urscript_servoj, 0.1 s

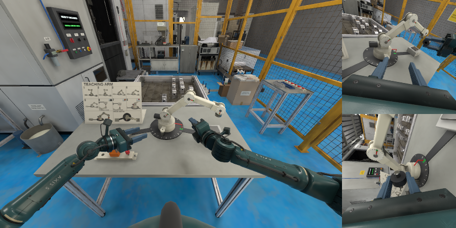R joints 45 45 -68 117 -12 -48 -36, 554 -108 195, 92 31 -23, -10 -40 -91, 37. L joints 13 44 -24 112 -102 29 -27, 512 142 176, 65 -72 -24, -72 -68 8, 56. Torso joints 478. Base. Head 0 36. Camera 117 0 571, 81 0 -59, 0 -100 0
servoj([0.7796, 0.7925, -1.1896, 2.0366, -0.2144, -0.8411, -0.6292]) # right
rq_move(170) # right
servoj([0.2184, 0.7660, -0.4145, 1.9486, -1.7834, 0.5125, -0.4781]) # left
rq_move(126) # left
set_torso([0.478])
set_base([0.000, 0.000, 0.0000])
set_head([-0.0015, 0.6285])

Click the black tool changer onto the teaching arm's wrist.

servoj([0.8259, 0.8150, -1.2452, 2.0341, -0.1848, -0.9231, -0.7556]) # right
rq_move(254) # right
servoj([0.1657, 0.7786, -0.3503, 2.0108, -2.0748, 0.6146, -0.1579]) # left
